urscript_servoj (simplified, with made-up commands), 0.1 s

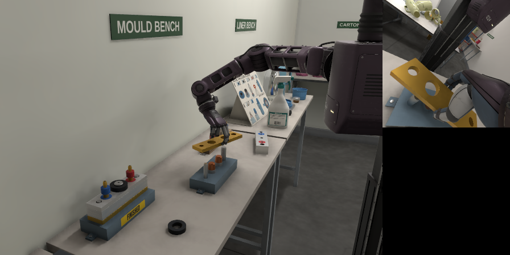R joints 92 50 -121 76 132 -81 -127, 432 -267 138, 0 0 -100, -75 66 0, 48, tips 12 8 105, 20 69 105, 5 69 105, -8 35 47, -18 35 43. Torso joints 757. Base. Camera 365 852 559, 14 -94 -32, -99 -15 0
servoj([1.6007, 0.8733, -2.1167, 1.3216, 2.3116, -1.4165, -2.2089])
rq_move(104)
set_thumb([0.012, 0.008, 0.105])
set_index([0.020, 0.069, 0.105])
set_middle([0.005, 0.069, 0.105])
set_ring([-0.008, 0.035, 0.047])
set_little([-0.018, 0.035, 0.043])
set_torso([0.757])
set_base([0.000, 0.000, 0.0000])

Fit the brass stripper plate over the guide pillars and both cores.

servoj([1.6467, 0.7609, -2.2196, 1.3087, 2.3426, -1.4263, -2.3299])
rq_move(149)
set_thumb([0.015, 0.050, 0.091])
set_index([0.018, 0.046, 0.100])
set_middle([0.005, 0.047, 0.098])
set_ring([-0.008, 0.035, 0.048])
set_torso([0.761])
set_base([0.000, 0.000, -0.0001])
